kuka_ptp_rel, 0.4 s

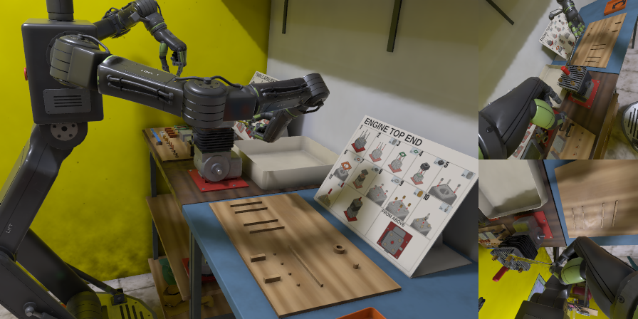R joints 75 44 -70 59 121 -108 76, 476 -223 250, -57 81 -11, 7 -9 -99, 0, tips 21 40 124, 17 49 124, 6 46 62, -11 43 55, -22 42 51. L joints 104 58 -76 137 89 -74 43, 350 122 342, 0 1 -100, -77 64 0, 10, tips 15 -29 124, 15 -65 126, 6 -44 74, -10 -40 66, -22 -39 60. Torso joints 466. Base. Camera 11 -1224 559, 38 86 -35, 92 -39 4

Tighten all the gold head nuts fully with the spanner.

R: PTP_REL {A1 -1.95, A2 3.97, A3 2.55, A4 6.50, A5 -0.55, A6 5.81, A7 -3.24}
R: GRIP(0.2)
L: GRIP(9.6)
